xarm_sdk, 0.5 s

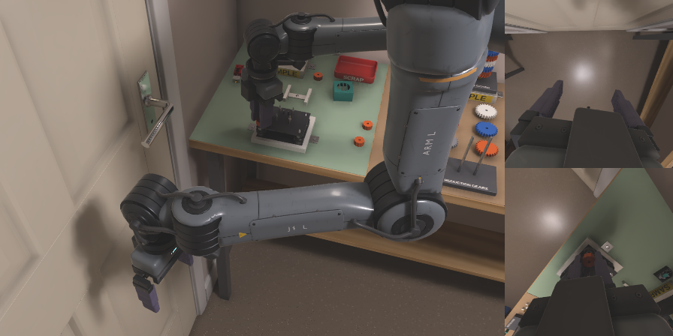R 390 -82 65, 0 0 -100, 89 -46 0, 24. L 330 380 71, 0 0 -100, 0 -100 0, 94. Base. Camera -23 729 852, 33 -61 -72, -88 -47 0
right.set_servo_cartesian([389.8, -82.5, 64.9, -179.8, 0.0, 62.6])
right.set_gripper_position(215)
left.set_servo_cartesian([330.3, 379.9, 70.5, 180.0, 0.0, 0.0])
left.set_gripper_position(850)
base.move(0.0, 0.0, 0.0)

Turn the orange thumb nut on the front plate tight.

right.set_servo_cartesian([389.1, -82.4, 64.8, -180.3, 0.0, -5.2])
right.set_gripper_position(162)
left.set_servo_cartesian([330.2, 379.9, 70.5, 180.0, 0.0, 0.0])
